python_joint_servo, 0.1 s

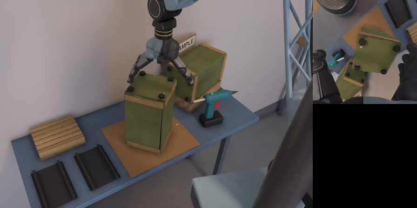R joints -13 19 13 111 -4 51 -43, 586 237 371, -2 2 -100, 34 94 1, 152, tips 0 -110 165, 30 108 167, 0 108 167, -30 108 167. Torso joints 572. Base. Camera -243 426 986, 74 -16 -65, -19 -98 3
arm.servo_j([-0.219, 0.325, 0.230, 1.941, -0.063, 0.897, -0.745])
arm.gripper.move(0.152)
arm.move_thumb(0.000, -0.110, 0.165)
arm.move_index(0.030, 0.108, 0.167)
arm.move_middle(0.000, 0.108, 0.167)
arm.move_ring(-0.030, 0.108, 0.167)
torso.move(0.572)
base.move(0.000, 0.000, 0.000)

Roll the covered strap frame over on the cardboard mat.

arm.servo_j([-0.247, 0.335, 0.195, 1.926, -0.049, 0.896, -0.580])
arm.move_thumb(0.000, -0.120, 0.156)
arm.move_index(0.030, 0.119, 0.160)
arm.move_middle(0.000, 0.119, 0.160)
arm.move_ring(-0.030, 0.119, 0.160)
